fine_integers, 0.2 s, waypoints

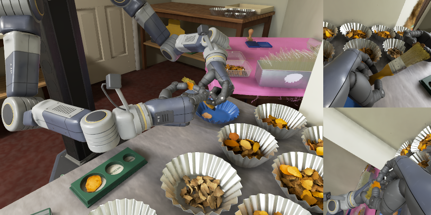R 566 -102 172, -9 99 12, 100 9 0, 5, tips 18 33 106, 18 60 108, 7 45 64, -10 42 58, -22 41 52. L 572 -39 92, -22 -73 -65, -96 29 0, 4, tips 18 -33 106, 18 -59 108, 6 -45 62, -10 -43 56, -22 -42 51. Base. Camera 787 -550 405, -49 71 -51, 83 56 -2
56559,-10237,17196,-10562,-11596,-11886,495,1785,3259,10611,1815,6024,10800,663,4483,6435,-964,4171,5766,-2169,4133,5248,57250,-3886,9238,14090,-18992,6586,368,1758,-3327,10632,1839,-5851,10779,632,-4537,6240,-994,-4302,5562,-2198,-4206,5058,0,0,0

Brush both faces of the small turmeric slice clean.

56534,-10206,17211,-10562,-11601,-11887,0,1771,3456,10480,1901,5551,10582,665,4485,6426,-969,4184,5743,-2140,4107,5283,56527,-4077,9172,14104,-18989,6571,0,1939,-4030,10329,1979,-5098,10439,636,-4459,6314,-1006,-4326,5553,-2131,-4120,5121,-5,-2,0
